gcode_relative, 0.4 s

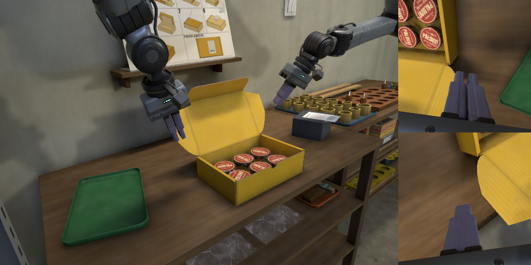R 250 -57 162, 38 39 -84, 18 86 48, 0. L 236 371 172, 12 -31 -94, 32 91 -26, 6. Base. Camera -244 669 390, 74 -56 -36, -62 -78 -7

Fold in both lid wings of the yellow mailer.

T1 G91 G1 X34.9 Y14.1 Z-18.8
T2 G91 G1 X75.9 Y-3.5 Z-25.6 A-11.3 B0.2 C17.2 S0.0
